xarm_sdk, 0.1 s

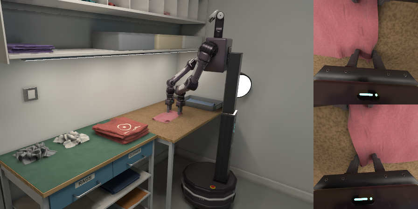R 474 -44 813, 1 4 -100, 8 100 4, 36. L 357 -40 813, 0 5 -100, -9 -99 -5, 36. Base. Camera -387 2009 1517, 42 -86 -28, -89 -45 3
right.set_servo_cartesian([474.1, -44.0, 813.2, 177.6, 0.4, 175.2])
right.set_gripper_position(278)
left.set_servo_cartesian([357.4, -39.6, 813.4, -177.2, 0.2, -5.2])
left.set_gripper_position(278)
base.move(0.0, 0.0, 0.0)

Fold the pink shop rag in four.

right.set_servo_cartesian([473.0, -37.4, 809.3, 175.9, 0.3, 175.2])
right.set_gripper_position(232)
left.set_servo_cartesian([357.2, -32.8, 807.8, -176.0, 0.2, -5.2])
left.set_gripper_position(231)
base.move(0.0, 0.1, 0.0)
